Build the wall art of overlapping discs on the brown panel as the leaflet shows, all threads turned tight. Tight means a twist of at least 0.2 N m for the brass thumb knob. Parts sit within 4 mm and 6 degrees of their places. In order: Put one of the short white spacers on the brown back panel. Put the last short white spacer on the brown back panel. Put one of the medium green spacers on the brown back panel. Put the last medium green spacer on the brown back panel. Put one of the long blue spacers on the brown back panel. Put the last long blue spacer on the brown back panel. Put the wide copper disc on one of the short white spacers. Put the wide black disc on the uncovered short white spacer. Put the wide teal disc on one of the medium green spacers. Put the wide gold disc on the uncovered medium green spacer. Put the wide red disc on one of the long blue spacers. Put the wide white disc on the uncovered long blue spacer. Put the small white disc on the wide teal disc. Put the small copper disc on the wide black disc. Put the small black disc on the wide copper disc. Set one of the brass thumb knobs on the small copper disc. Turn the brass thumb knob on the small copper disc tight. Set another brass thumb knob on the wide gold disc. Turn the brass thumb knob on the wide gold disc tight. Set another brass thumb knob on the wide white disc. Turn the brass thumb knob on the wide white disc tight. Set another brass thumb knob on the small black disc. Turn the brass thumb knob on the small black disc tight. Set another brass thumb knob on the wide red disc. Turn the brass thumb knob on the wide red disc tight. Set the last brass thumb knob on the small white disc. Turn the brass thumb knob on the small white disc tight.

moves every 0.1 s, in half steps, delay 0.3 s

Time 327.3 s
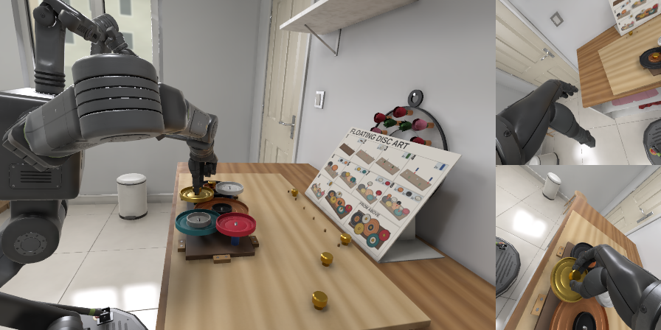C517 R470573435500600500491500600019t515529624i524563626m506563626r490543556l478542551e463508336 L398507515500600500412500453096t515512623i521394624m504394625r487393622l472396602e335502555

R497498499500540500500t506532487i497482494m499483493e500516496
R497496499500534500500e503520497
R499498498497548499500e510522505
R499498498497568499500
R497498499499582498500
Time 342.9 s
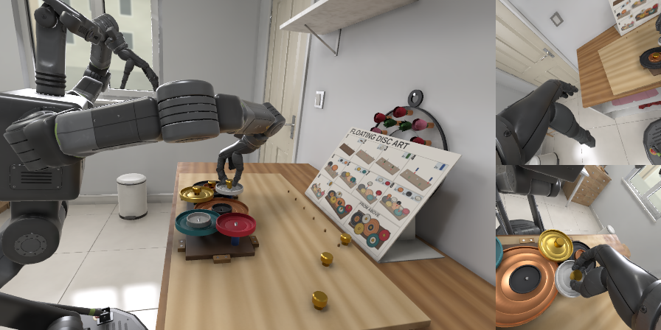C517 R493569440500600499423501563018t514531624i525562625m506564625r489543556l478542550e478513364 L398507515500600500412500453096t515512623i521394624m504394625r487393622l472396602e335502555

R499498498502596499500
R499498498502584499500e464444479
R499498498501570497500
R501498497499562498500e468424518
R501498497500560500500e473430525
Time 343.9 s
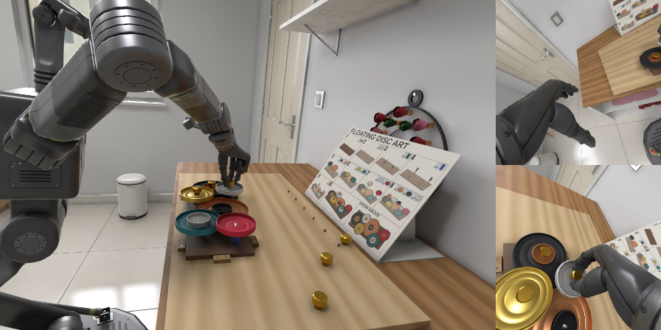C517 R493569441500600500554500584018t515531624i525563625m506565625r489543556l478542550e462490349 L398507515500600500412500453096t515512623i521394624m504394625r487393622l472396602e335501555

R499500498499604498500e547538557
R501498497499610498500e541520581
R501498497500610500500
R501498497500610500500e512480607
R499498498500610500500
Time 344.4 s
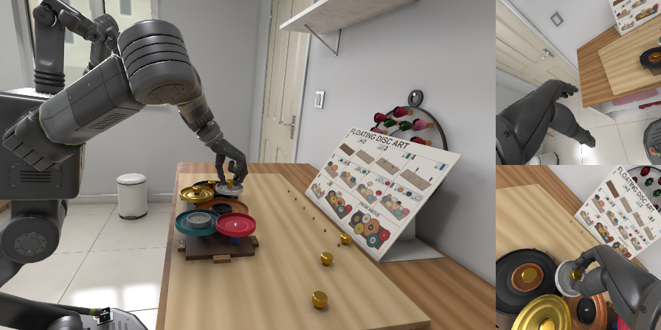C517 R493569441500600500597500524018t516531625i525563625m506564625r489543556l478542550e469495357 L398507515500600500412500453096t515512623i521394624m504394625r487393622l472396602e335502555

R501498497498608501500e502492597
R500498496498610501500e496494593
R499498496498608501500
R499498496500608500500e500512564
R499498496500608500500
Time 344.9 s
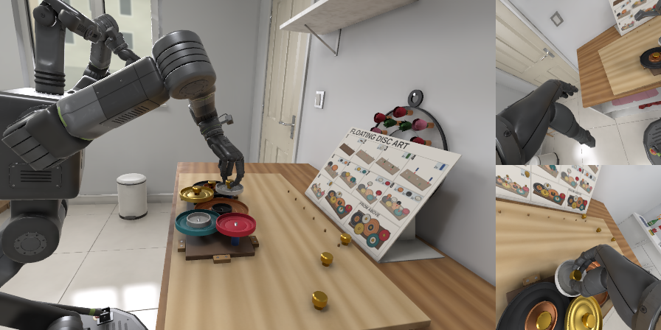C517 R493569441499600500575501434018t516531625i525563625m506564625r489543556l478542550e473494382 L398507515500600500412500453096t515512623i521394624m504394625r487393622l472396602e335502555

R499498496500590500500
R499498496500548500500
hold
hold
R497498497500500500500
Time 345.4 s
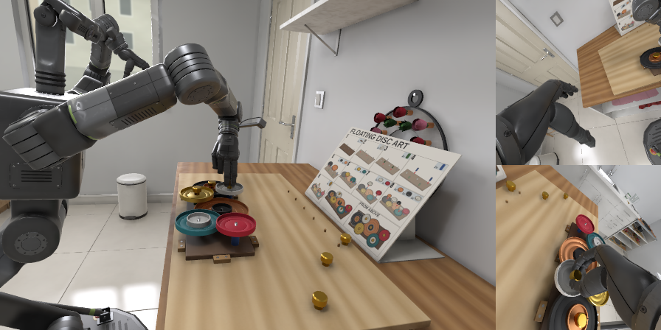C517 R493569441500600500498500400018t516530625i525563625m506564625r489543556l478542550e473497396 L398507515500600500412500453096t515512623i521394624m504394625r487393622l472396602e335501555

hold
hold
R499498496500500500500
hold
hold
Rt500520493
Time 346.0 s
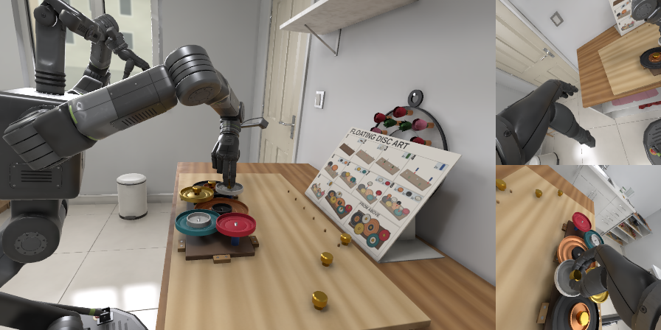C517 R493569441500600500495500400018t516530625i525563625m506564625r489543556l478542550e473497397 L398507515500600500412500453096t515512623i521394624m504394625r487393622l472396602e335502555

Rt500518494i498491497m499492497
R499498496500494500500t500508498i499496499m500496499
R497498497500486500500t501500500i500501500m501500500
R497496497502468499500t500499500m500501500
R497494497502446499500t500499500i500502500m500502500
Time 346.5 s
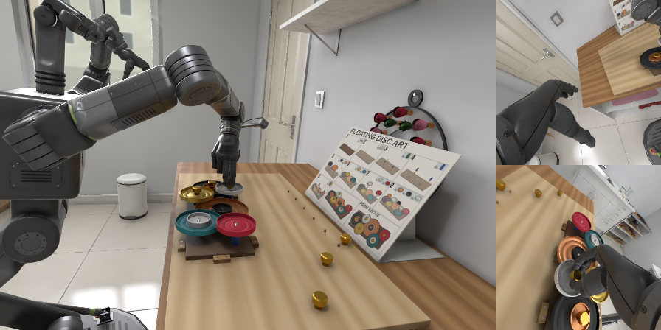C517 R493569441500600500494500400018t516530625i525563625m506564625r489543556l478542550e473497397 L398507515500600500412500453096t515512623i521394624m504394625r487393622l472396602e335502555

R499494498500422500500t499498500i500502500m500503500
R501496497500404500500t499497500i500503500m500504500e495480457
R499498496500394500500t499495499i499504500m500504500r500498503l501498504
R499498496500390500500t499497499m500502500r501497504l501497504e494484427
R499498496500390500500r500498507l500499504
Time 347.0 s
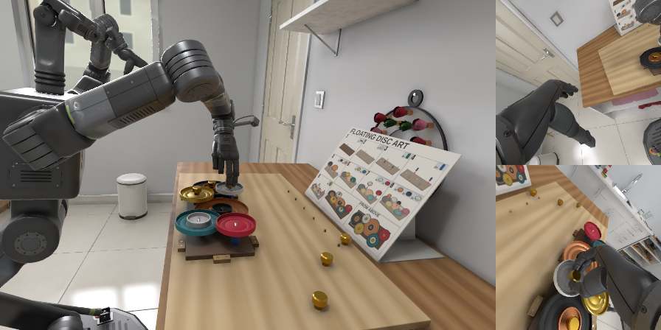C517 R493569441500600500530500405023t517528625i525566626m506566625r489543556l478542550e473495393 L398507515500600500412500453096t515512623i521394624m504394625r487393622l472396602e335502555

R499498496500390500500t499500500r500499505l500499502e496504403
R499498496502388499500r500500504l500500502
R499498496503390501500e491528388
R499498498501392502500r500500502l501500502
R501498497500390500500t500501500r500500502
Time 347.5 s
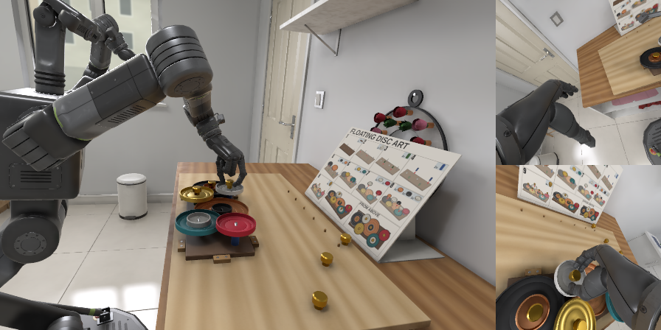C517 R493569441500600499596500470031t516524624i524569626m506569625r490540563l478540555e472493374 L398507515500600500412500453096t515512623i521394624m504394625r487393622l472396602e335502555

R501500497502396499500l500500502e482546413
R503500497503408501500l500500502
R502498499503416501500
R502498499503422501500e503554469
R502498499502422499500e513568482
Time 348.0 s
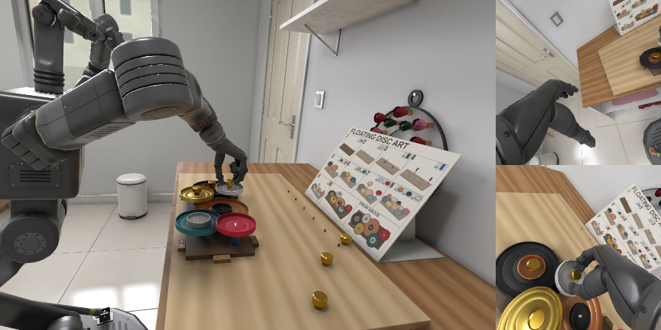C517 R492569440500600499579501562030t515524625i524569626m507569625r490540566l479539558e469502348 L398507515500600500412500453096t515512623i521394624m504394625r487393622l472396602e335502555

R502500499500418500500e522578496
R502500499500412500500e527578516 Le498500501
R501498497500406500500
R499500498500398500500
R499498503500392500500
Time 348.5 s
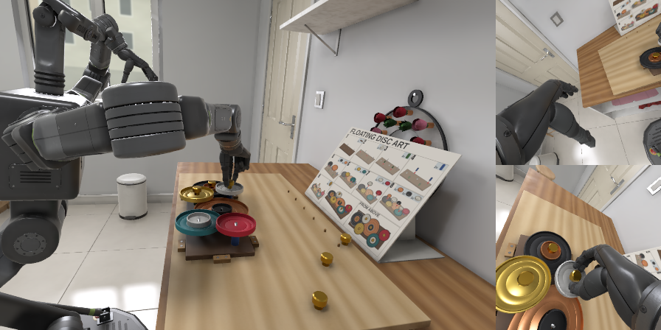C517 R493569441500600499518500598030t515525625i524569626m507569625r490540566l478539559e470516342 L398507514500600500412500453096t515512623i521394624m504394625r487393622l472396602e335502555

R499500503500390500500
R501500502500388500500
R500498500500388500500e528496605
R498498501498388501500
R499498498497388499500e513488604
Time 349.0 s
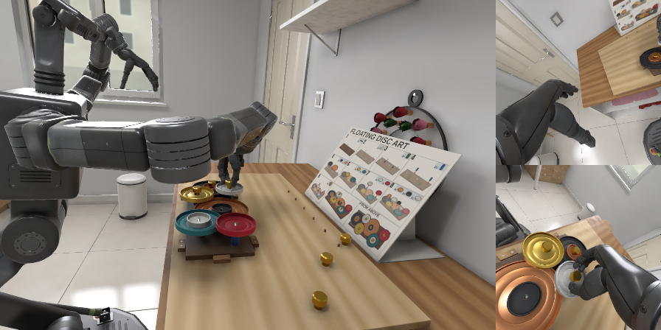C517 R493569440500600500435500576030t515525625i524569626m507569625r490540566l478539559e478526356 L398507515500600500412500453096t515512623i521394624m504394625r487393622l472396602e335501555

R498498501499388496500e503470593
R500500500499390496500e493444584
R499502498499390496500e485426574
R499500498497390497500e477420564
R499498496497394499500e479438548
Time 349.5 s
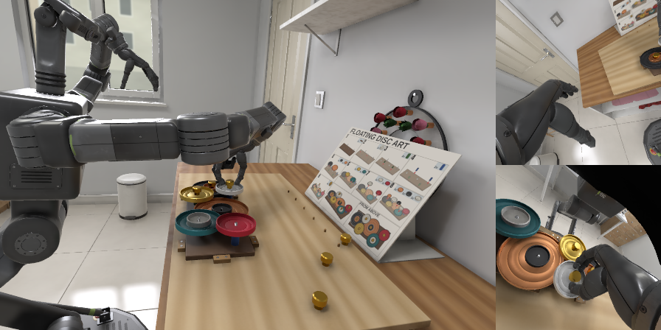C517 R493569441499600501401499487030t515525625i524569626m507569625r490540566l478539559e483524380 L398507515500600500412500453096t515512623i521394624m504394625r487393622l472396602e335502555

R501496497497428499500
R501498497500468500500
hold
hold
hold
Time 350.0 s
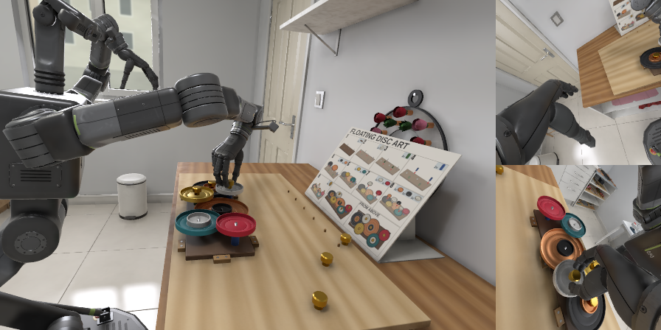C517 R493569441500600500447500415030t515525625i524569626m507569625r490540566l478539559e479509394 L398507515500600500412500453096t515512623i521394624m504394625r487393622l472396602e335501555

Rt500505500i500494500m500495500
R499500496500504500500e496492501
R499500496500512500500t500505500i500494500m500495500e500498500
R499498498500522500500t499500500i500494500m500495500
R499498496500542500500i500499500m500495500
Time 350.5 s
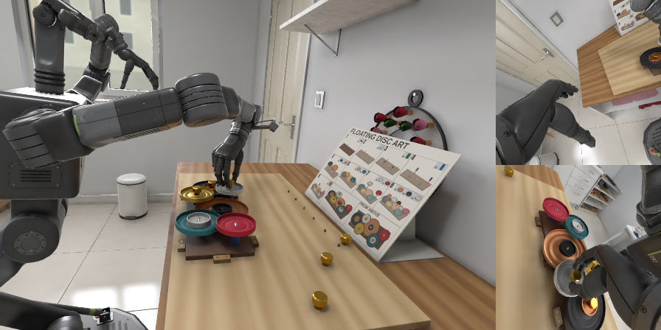C517 R493569441500600500449500414025t515527625i524567626m507567625r490540566l478539559e478509394 L398507515500600500412500453096t515512623i521394624m504394625r487393622l472396602e335501555

R500498496502564499500t500502499i499497499m500499499e504506482 Le500500500
R501500497502586499500t502511497i499495498m500497498r500500499
R501498497500602500500t503519495i498491498m499494497r500500497l501500497e506504453
R499498498500608500500t503522494i498489497m499490496
R499498496500610500500t503520494r500500497
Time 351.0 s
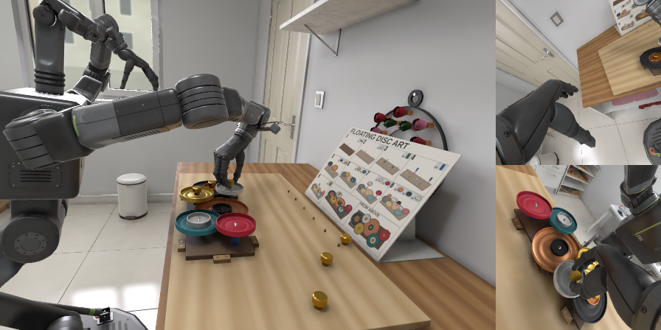C517 R493569441500600500422500438021t514527625i524563626m507564626r490540566l478539559e479510392 L398507515500600500412500453096t515512623i521394624m504394625r487393622l472396602e335501555

R497498497502610499500t503520494i498488496m500489496r500500497l501500498
R499498496502610499500l500500498e494520393
R499498496502610499500i498489496r500500497l500500498
R499498496500608500500r500500497l500500498
R499498496500610500500e465482406
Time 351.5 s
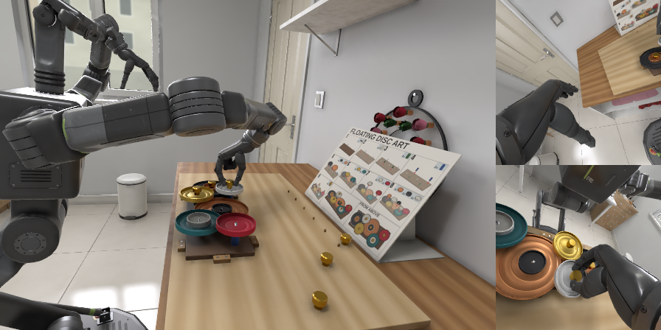C517 R493569441500600500404501528018t514530624i524562626m506563625r490540562l479539555e480512375 L398507515500600500412500453096t515512623i521394624m504394625r487393622l472396602e335501555

R499498496502608499500t504520493r500501497l500501498
R499498496501602497500
R497498497501596497500e462458454
R497498497500584500500
R497498497500572500500r499501499l500501499
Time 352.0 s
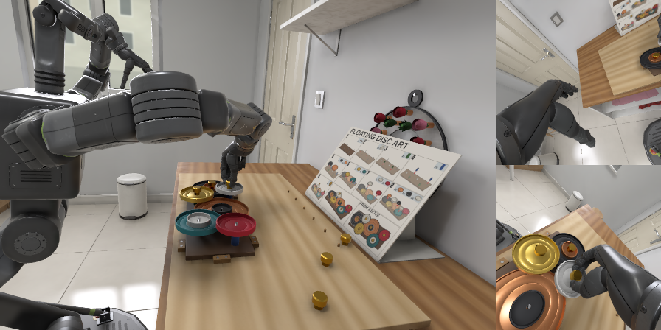C517 R493570441500600500468500595018t514530624i524563626m507563626r490540558l479540552e473511351 L398507515500600500412500453096t515512623i521394624m504394625r487393622l472396602e335501555

R497498497499566498500e470428511
R497498497499564498500e475434520
R497498497497562499500m499489495r500502499e487460518
R497498497497562499500e501490515
R497498499497564499500e512506515
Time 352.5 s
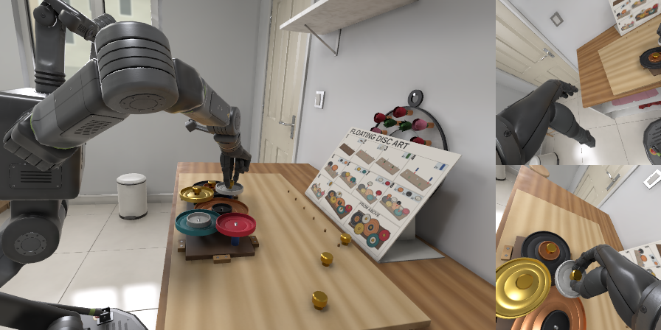C517 R493569441499600501536500593018t514530624i524563626m507564626r490541556l478541551e465498346 L398507515500600500412500453096t515512623i521394624m504394625r487393622l472396602e335502555

R497498499497578499500e526522524
R497498497497596499500e537526548
R497498499497606499500t505519494i498488496
R497498499497610497500
R497496499497610497500
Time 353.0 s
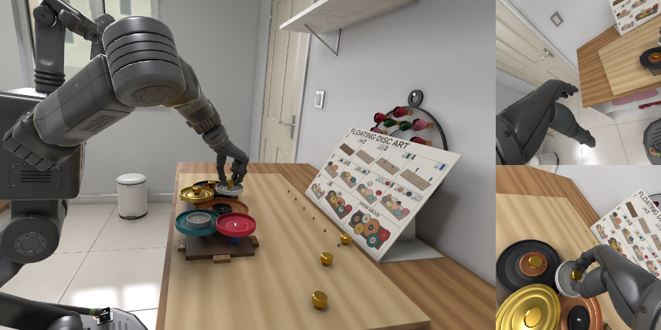C517 R493570441499600501584501555018t514531624i524563626m506564625r490543556l478541551e466496350 L398507515500600500412500453096t515512623i521394624m504394625r487393622l472396602e335502555

R497496499497610499500e508476612
R499496498497610499500
R499496498496610500500
R499496498496610501500e497498591
R499496498498608501500t501520494m500491496
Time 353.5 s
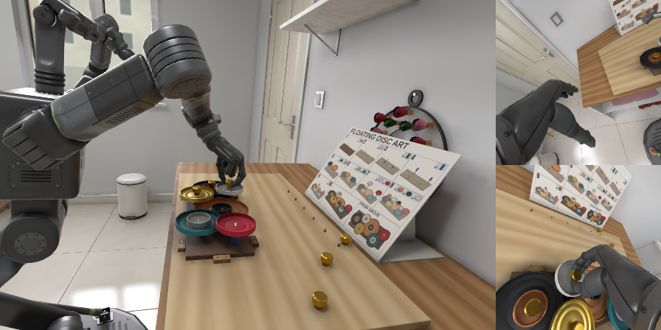C517 R493570441499600502593501463018t516530624i524563626m506563625r490543556l478541551e472493373 L398507515500600500412500453096t515512623i521394624m504394625r487393622l472396602e335501555

R499496498499610498500e498510563
R499496498500608500500
R499496498500580500500
R499496498500536500500
hold
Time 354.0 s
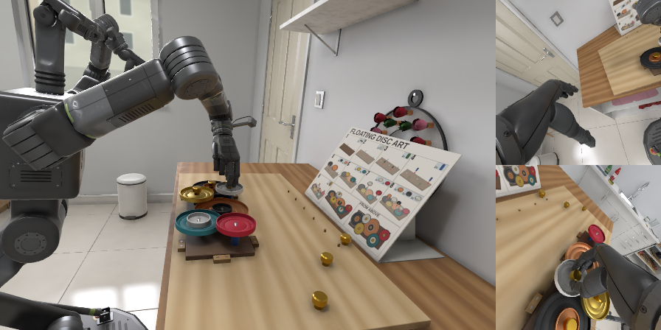C517 R493570441500600500521500402018t515530624i524563626m506563625r490543556l478541551e472494394 L398508515500600500412500453096t515512623i521394624m504394625r487393622l472396602e335501555

hold
hold
hold
hold
hold
hold
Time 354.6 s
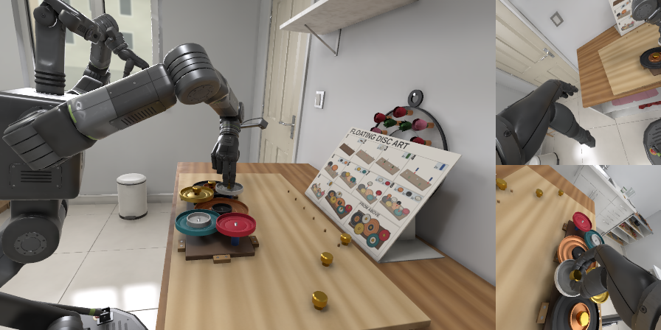C517 R493570441500600500495500400018t515530624i524563626m506563625r490543556l478541551e473497397 L398507515500600500412500453096t515512623i521394624m504394625r487393622l472396602e335502555

R497496497500494500500t502513497i498492498m500493498
R497494497500486500500t500503499i500498499m500498499
R497492499500464500500t500499500i500501500m500501500
R499492498500442500500t499499500i500501500m500502500e492480484
R499492496500416500500t499498500i500502500m500502500e491474469
R499496496500400500500t499498500i500502500m500502500e492476456
R499498496500392500500t500495500i500505500m500504500r500499502l500499501
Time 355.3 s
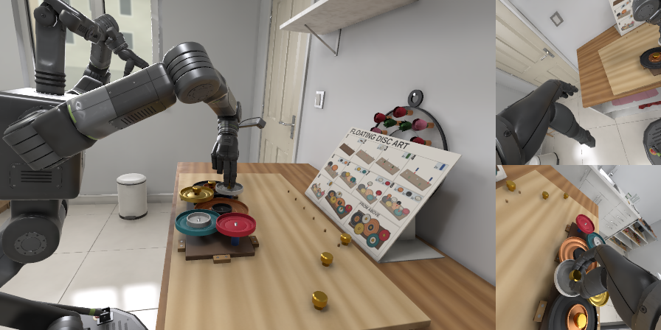C517 R493569441500600500507500400021t516529625i525564626m506564625r490543556l478541551e472496396 L398507515500600500412500453096t515512623i521394624m504394625r487393622l472396602e335502555

R499500496500390500500t500497500i499504500r500496503l501497503
R499498496500390500500r500499505l501498505e498498409
R499498496502390499500i499500500r500499504
R499498498502390499500r500502505e494520391
R499498498501390502500r500499505l500501503e499552383
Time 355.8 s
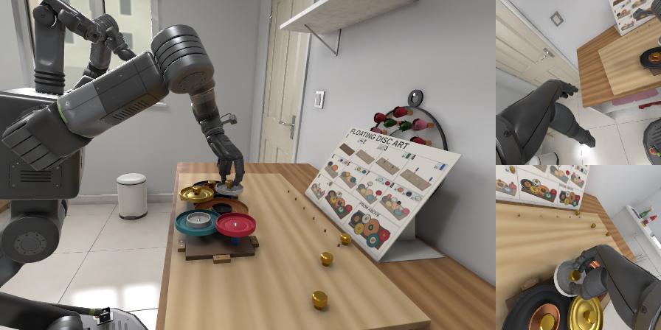C517 R493569441500600500581500441030t515524625i524569626m506568626r490541557l478540552e471491383 L398507515500600500412500453096t515512623i521394624m504394625r487393622l472396602e335502555

R499498498500390500500
R500500496502392499500l500500502
R500500496502402499500r500500501l500500501
R503498497501412502500l500500501
R504498499501418502500l501500501
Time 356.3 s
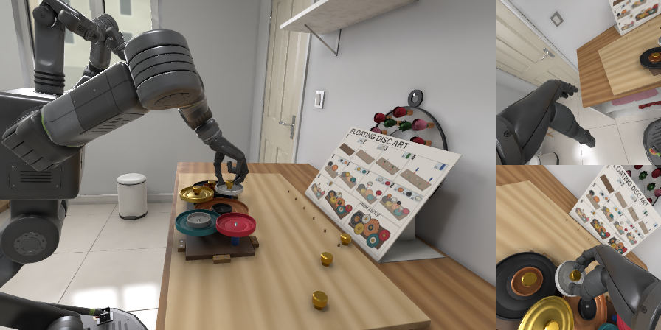C517 R492568441500600499594501534030t515524625i523569626m506569626r490540565l478540558e470499356 L398507515500600500412500453096t515512623i521394624m504394625r487393622l472396602e335502555

R503498501503422501500
R502498499503422501500e511556490
R502498499500416500500e523576500
R501500497500410500500e528584519
R501500497500404500500
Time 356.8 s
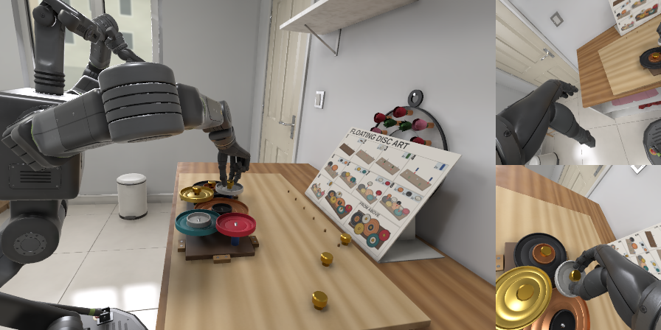C517 R493568440500600499542500591030t515524625i523569626m506569626r490540566l479540559e468510342 L398507515500600500412500453096t515512623i521394624m504394625r487393622l472396602e335502555

R500500500500396500500
R499498503500392500500
R499498503500390500500
R500498500500388500500e530502598
R500498500500388500500
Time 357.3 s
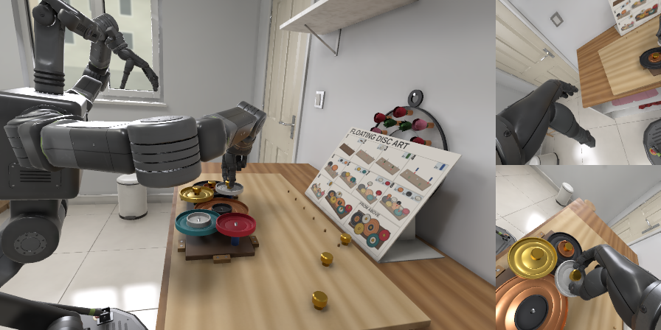C517 R493568440500600499463501593030t515524625i523569626m506569626r490540566l479540559e475526349 L398507514500600500412500453096t515512623i521394624m504394625r487393622l472396602e335501555

R500498500499388498500e517488604
R498500501497388499500
R498498501497388497500e500460592
R498500501499388496500e492434582
R499498498499388496500e482412571
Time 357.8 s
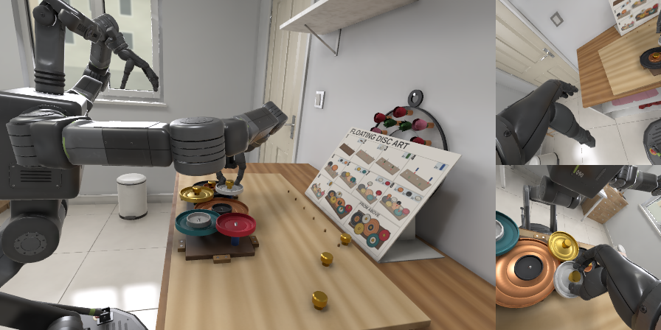C517 R493569441499600501402499521030t515524625i523569626m506569626r490540566l479540559e482527372 L398507515500600500412500453096t515512623i521394624m504394625r487393622l472396602e335501555

R499498496499388498500e478418561
R501496497497402499500e476434543
R501498497497442499500
hold
hold
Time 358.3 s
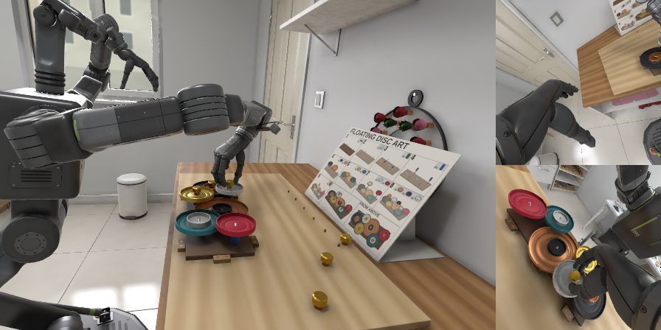C517 R493569441500600501429500430030t515524625i523569626m506569626r490540566l479540559e480512392 L398507515500600500412500453096t515512623i521394624m504394625r487393622l472396602e335501555

hold
hold
hold
hold
R497500499
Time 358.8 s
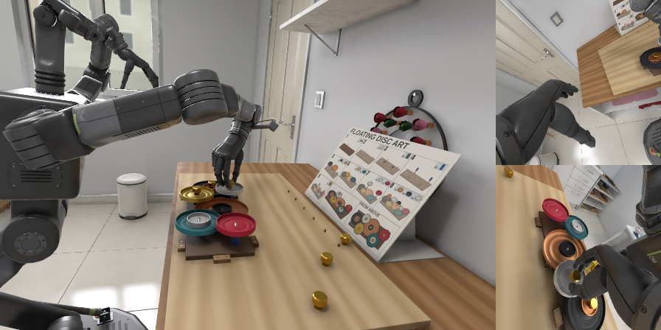C517 R493569441500600500449500414030t515524625i523569626m506569626r490540566l479540559e478508395 L398507515500600500412500453096t515512623i521394624m504394625r487393622l472396602e335501555

Re496492501
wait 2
R499498496
Rt500503500i500497500m500498500
R500498496t500506500i500493500m500494500
R500500496t500506500
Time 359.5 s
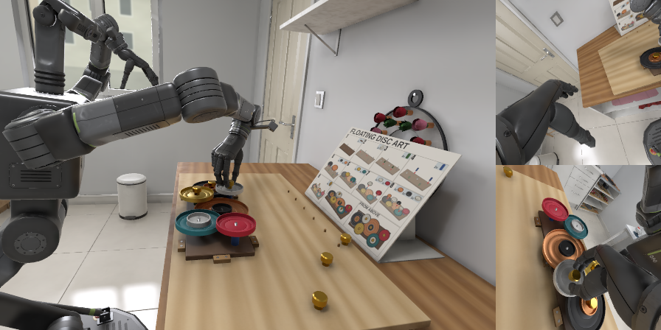C517 R493569441500600500449500414030t515524625i523569626m506569626r490540566l479540559e478507395 L398507515500600500412500453096t515512623i521394624m504394625r487393622l472396602e335501555

R500500496502508499500t500506500i500493500m500494500
R501498497502518499500t500500499i500498499m500494499
R501498497500536500500t501504499i500496499m500498499
R501500497500558500500t502512497i499493498m500495498r500500498l500500499
R501500497500580500500t503520494i498490497m500492496r500500497l500500497e505508475 Le502500499
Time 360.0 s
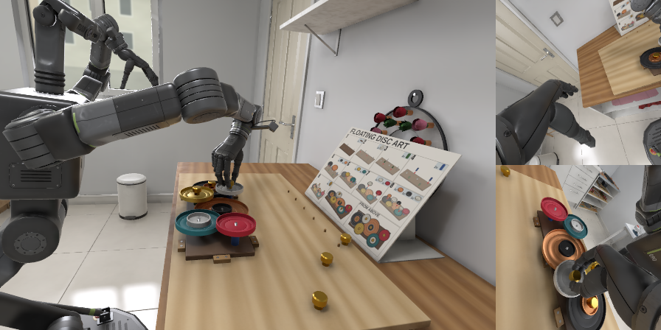C517 R493569441500600500446500416021t514528625i524563627m506563626r490540566l479540559e478507395 L398507515500600500412500453096t515512623i521394624m504394625r487393622l472396602e335501555

R499498498502596499500t503523493i498488496m499490495
R499498496502606499500r500500497e504500441
R499498496503610501500t504521494r500500497l501501498
R499498496501610502500t504521493l501501498e505524404
R499498496500610500500r500500497l500501498
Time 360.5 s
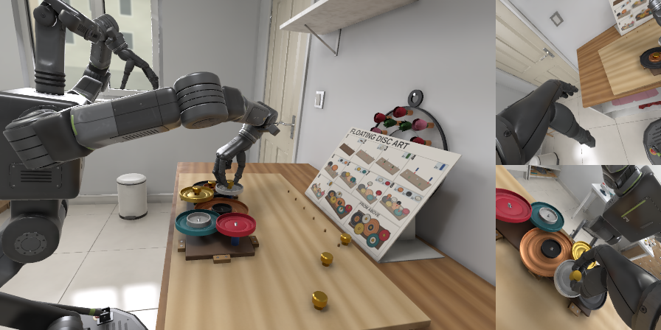C517 R493569441501600500406501465018t514530624i524562626m506563625r490540563l479540557e479509389 L398507515500600500412500453096t515512623i521394624m504394625r487393622l472396602e335502555

R499498496502610499500
R499498496502610499500r500501497l500500498
R499498496502610499500e470504396
R499498496500610500500r500501498l500501498
R499498496500604500500
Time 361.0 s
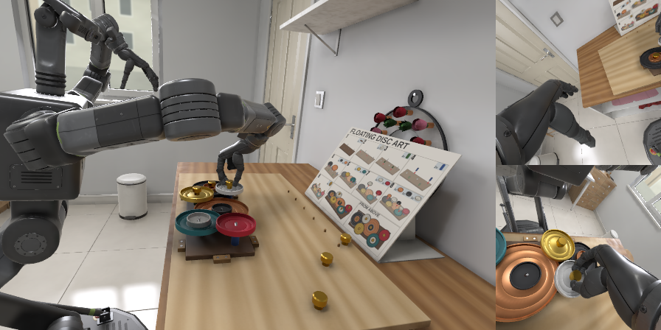C517 R493569441500600500418500558018t514530624i524562626m505563625r490540559l479541554e479513367 L398507515500600500412500453096t515512623i521394624m504394625r487393622l472396602e335502555

R499498496501596497500i497488496r499501499l500501498e463466446
R499496496501588497500
R497496497501580497500
R499498498499570498500t504519494i498487496r500501499e473438502
R499498498499566498500e479442512
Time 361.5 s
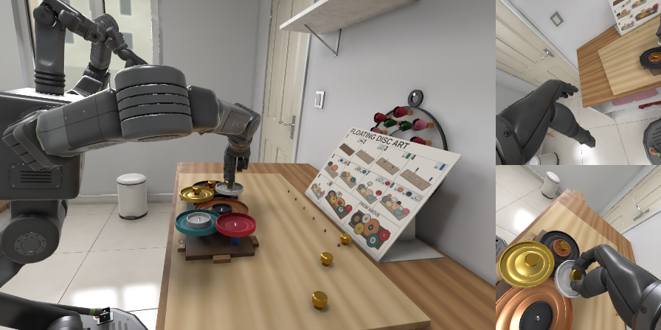C517 R493569441500600500496500600018t514530624i524563626m505563625r490542557l478542551e471510346 L398507515500600500412500453096t515512623i521394624m504394625r487393622l472396602e335502555

R497498497499566498500e490468512
R497498497499568498500e503496509
R499498498497570499500e516514515
R499498498498582501500e529524532
R497498499498598501500
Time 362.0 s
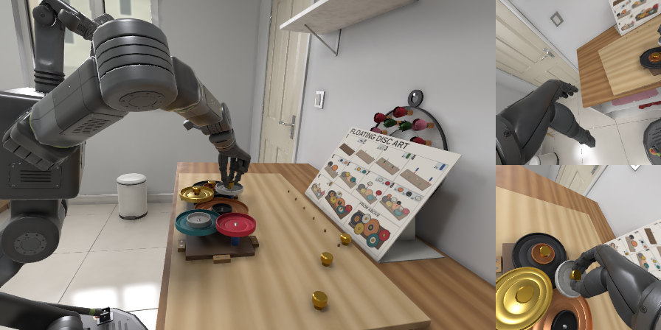C517 R493569441500600500555500584018t514531624i524563626m505563625r490543556l478542551e465498346 L398507515500600500412500453096t515512623i521394624m504394625r487393622l472396602e335501555

R497498499499608498500
R497498499499610498500
R499498498497610499500
R499498498498610501500i497486495e507476611
R499496498500610500500
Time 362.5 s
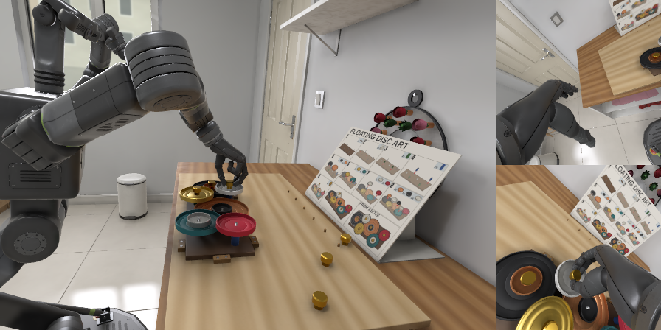C517 R493569441500600500598500518018t515530624i525563626m505563625r490543556l478542551e471498357 L398507515500600500412500453096t515512623i521394624m504394625r487393622l472396602e335501555

R499496498500610500500e498490597
R499498498498610501500e496496587
R499496498498610501500
R499496498500610500500
R499498496500606500500e503516542
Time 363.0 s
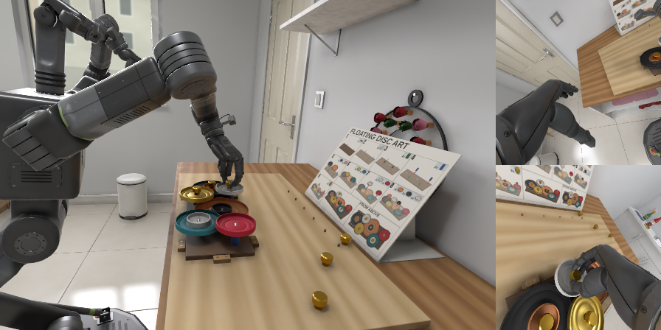C517 R493569441500600500570501429018t515530624i524563626m505562625r490543556l478542551e473494383 L398507515500600500412500453096t515512623i521394624m504394625r487393622l472396602e335502555

R499496496500574500500
R499496498500532500500t502520493m501492497
hold
R499496496500500500500
hold
